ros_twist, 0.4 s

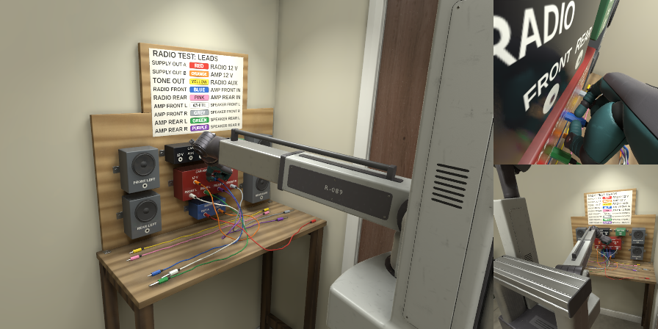R 836 119 1051, 42 9 -90, 22 -98 0, 0, tips 17 38 104, 19 57 103, 7 33 70, -8 29 63, -17 31 56. Base. Camera -273 644 1419, 83 -50 -24, -51 -86 2

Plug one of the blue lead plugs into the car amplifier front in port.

twist: {linear: {x: 0.006, y: -0.001, z: 0.002}, angular: {x: 0.00, y: 0.00, z: 0.00}}
gripper: {position: 0.000}
thumb: {thumb_x: -0.004, thumb_y: 0.004, thumb_z: -0.004}
index: {index_x: 0.001, index_y: -0.006, index_z: -0.011}
middle: {middle_x: 0.000, middle_y: 0.000, middle_z: 0.000}
ring: {ring_x: 0.000, ring_y: 0.000, ring_z: 0.000}
little: {little_x: 0.000, little_y: 0.000, little_z: 0.000}
cmd_vel: {linear: {x: 0.000, y: 0.000}, angular: {z: 0.000}}
